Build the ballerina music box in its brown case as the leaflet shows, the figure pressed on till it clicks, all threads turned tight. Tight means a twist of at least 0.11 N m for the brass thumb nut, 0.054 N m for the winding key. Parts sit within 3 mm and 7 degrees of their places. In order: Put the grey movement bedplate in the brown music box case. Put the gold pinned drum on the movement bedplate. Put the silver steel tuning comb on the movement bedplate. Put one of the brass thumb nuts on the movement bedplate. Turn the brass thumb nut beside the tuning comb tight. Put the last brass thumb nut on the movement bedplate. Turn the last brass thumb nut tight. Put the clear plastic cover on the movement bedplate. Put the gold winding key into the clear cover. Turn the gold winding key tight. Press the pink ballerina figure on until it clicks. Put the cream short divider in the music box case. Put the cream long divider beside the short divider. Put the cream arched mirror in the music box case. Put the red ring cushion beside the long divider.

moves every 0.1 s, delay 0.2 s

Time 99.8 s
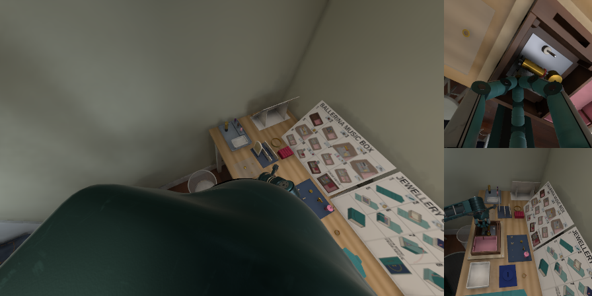C561 R553695297500600500556500417004t500489652i509505652m491505652e508647247

R500503500499547500500
R500503500499560500500i500500501
R500503500500562500500t500501500
R500502500500559499500
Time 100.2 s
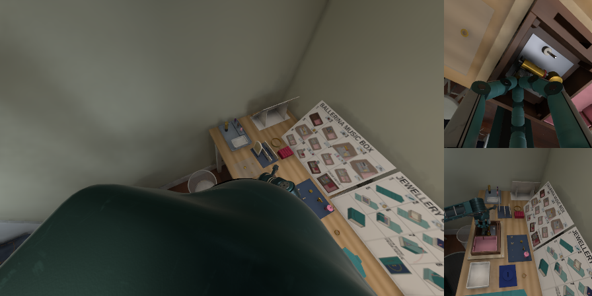C561 R553696297500600500538500408004t500489652i509505652m491505652e505647246

R499502500500555499500m499500501
R500501500501527499500
R500499500501487499500
R500497500500459499500
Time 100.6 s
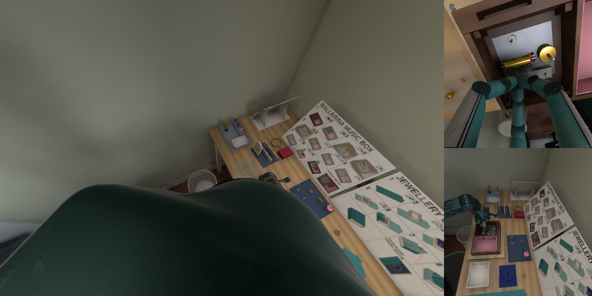C561 R553696297499600499458499409004t500490652i509505652m491505652e497646238

R500497501500445500500
R501499501500440500500
R502499501501438500500
R501500500501446500500
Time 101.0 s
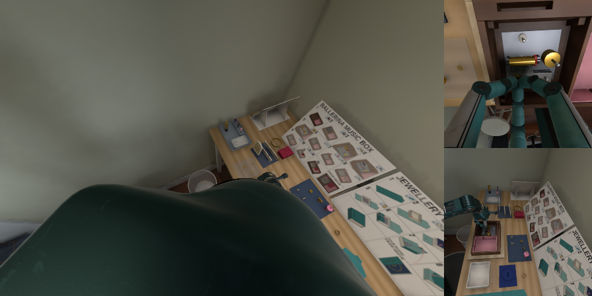C561 R553695297500600499498499400004t500490652i509505653m491505653e500647242

R501504500500468501500
R500507500499496501500
R500505500499528500500
R500505500499551500500
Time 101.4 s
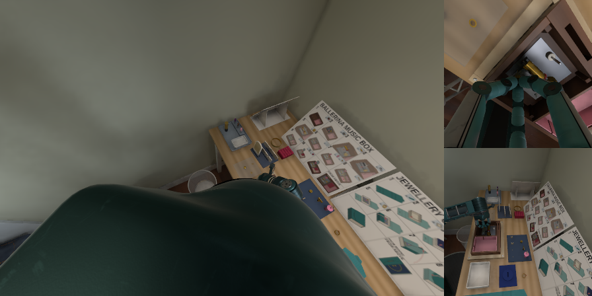C561 R553695297500600501565500424004t500490652i509505653m491505653e509647248

R499505499500561500500t500499500m501500500
R499505499500561500500
R499504500500557500500
R499504500500551500500
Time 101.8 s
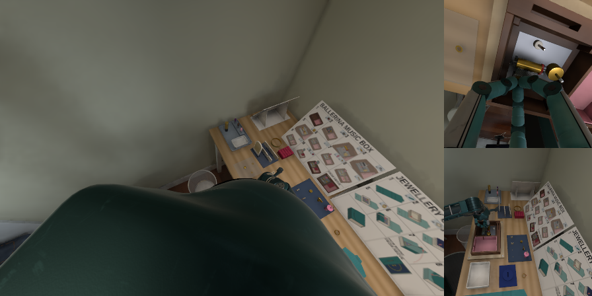C561 R554696298500600500513500401004t500490652i509505652m491505652e502647244

R499502500501522499500
R499499500501483499500
R500497500500456500500
R501497501500444500500
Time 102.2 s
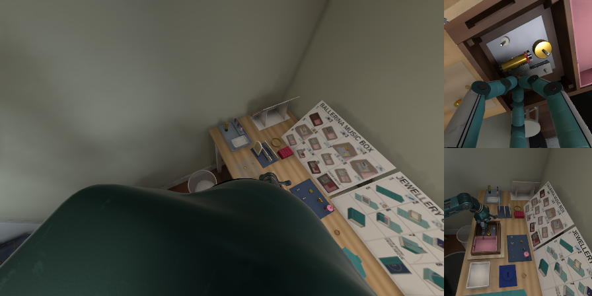C561 R553695298500600500453500412004t500489652i509505653m491505652e497646238

R501498501500440500500
R501499500500439500500
R501501500501447501500
R501505500500470501500
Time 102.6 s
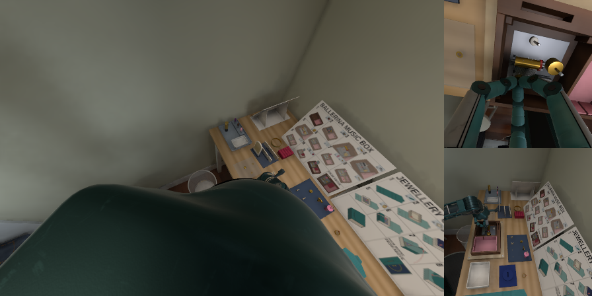C561 R553695297500600499523499403004t500489652i509505653m491505652e503647244

R501506500500499501500
R500505500499531500500
R500505499499553500500
R499505499500562500500
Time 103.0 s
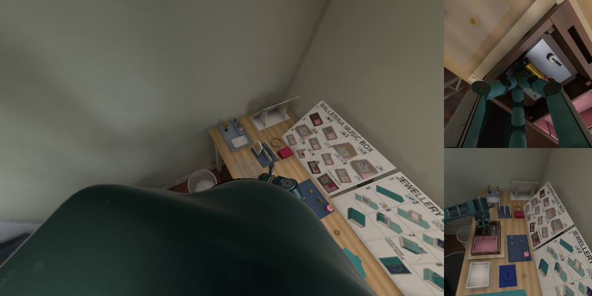C561 R553696297500600500563500422004t500489652i509505652m491505652e509647248

R499504499500561500500
R499504500500556500500t500501500
R499504500500551500500
R500504501501535499500
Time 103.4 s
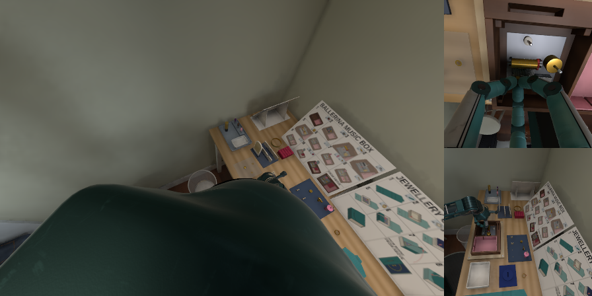C561 R554696297500600500489499401004t500489652i508505652m491505652e499647241

Ri501501500
hold
hold
R500499501500501500500t500495500i506503500m495503501
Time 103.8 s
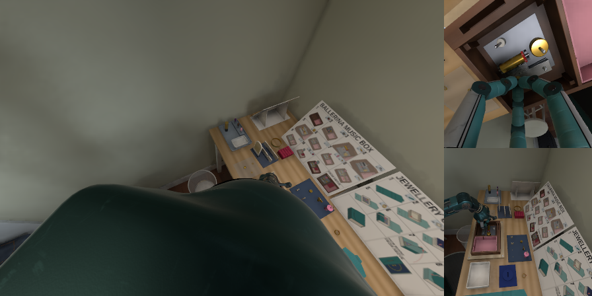C561 R554696298500600500444500417003t500490652i509505652m492505652e497646237

R500495500500498500500t500492500i508505501m492505501
R500495500500481500500t500491500i506504501
R500497500500461500500t500496500i503501500m496502500
R501499500500448500500t500499500m499500500
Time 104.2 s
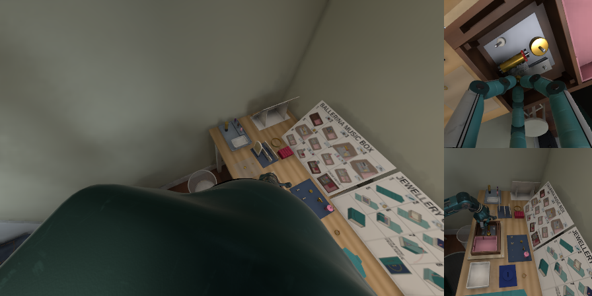C561 R553695297499600500444500417012t500486652i513507652m488507652e497646237

R502500501500442500500t500502500
R502501501501439500500
R501502501501439500500t500501500
R500504500500454500500
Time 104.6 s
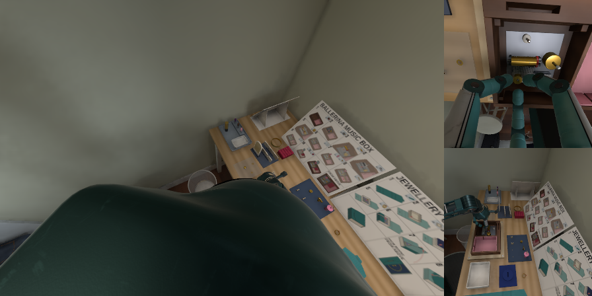C561 R553694297500600499508499400019t500482652i515509652m485509653e501647243

R500506500500477501500
R500506500
hold
R500501499499501500500
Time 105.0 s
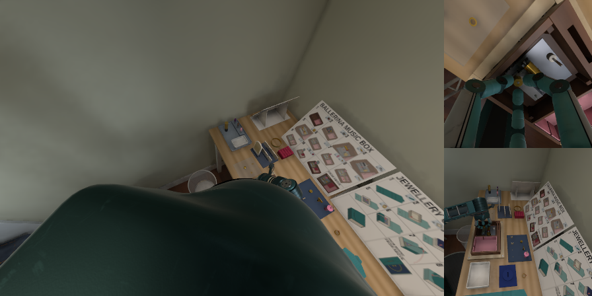C561 R553696297500600501566500425018t500483652i515509652m485509653e509647248

hold
R500500500m501500500
Rt500505500i496498500m505497500
hold
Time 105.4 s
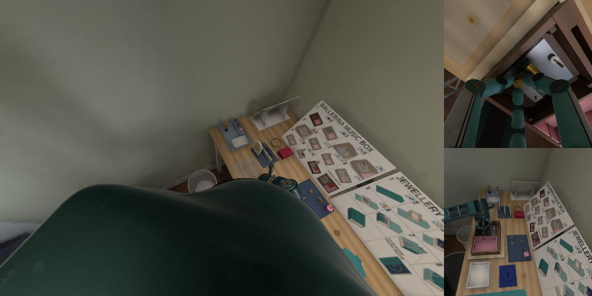C561 R553697297500600500566500425018t500483652i515509652m485509653e510647249

Rt500505500m505497500
Rt500500499m501499499
Rt500509495i489494494m512493493
Rt500518490i479488486m522487484
Rt500523486i473485479m528484478
